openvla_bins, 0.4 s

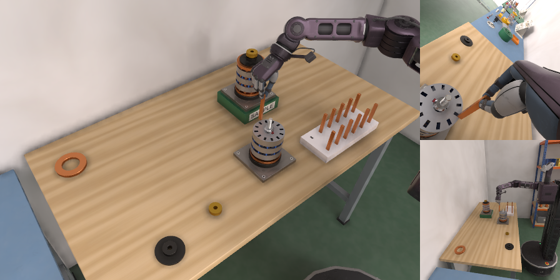R 157 -133 1023, -3 73 69, -83 36 -43, 0, tips 13 31 104, 14 44 106, 5 38 53, -9 35 47, -18 35 43. Base. Camera 891, 0 -69 -72

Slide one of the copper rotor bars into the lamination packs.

128 129 129 128 128 128 0 128 128 128 128 128 128 128 128 128 128 128 128 128 128 128 128 128 128
